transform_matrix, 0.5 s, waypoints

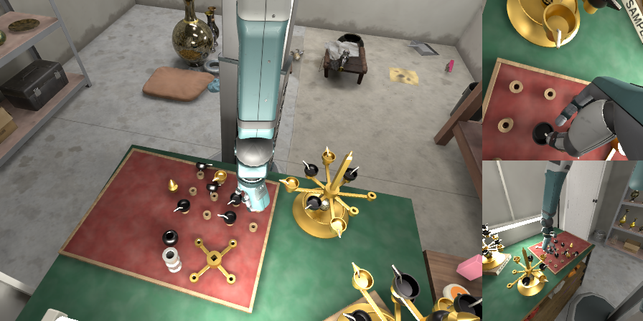R 465 144 78, -26 -55 -80, 34 72 -60, 5, tips 15 33 124, 16 61 125, 6 44 74. Base. Camera 844 251 700, -61 -19 -77, -33 94 3
matrix: -0.904 0.339 -0.260 0.465 0.427 0.721 -0.546 0.144 0.003 -0.605 -0.797 0.078; gripper: 0.005; thumb: 0.015 0.033 0.124; index: 0.016 0.061 0.125; middle: 0.006 0.044 0.074
base: 0.000 0.000 0.000

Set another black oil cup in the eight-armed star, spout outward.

matrix: -0.904 0.339 -0.260 0.463 0.428 0.721 -0.546 0.140 0.003 -0.605 -0.797 0.036; index: 0.015 0.062 0.125
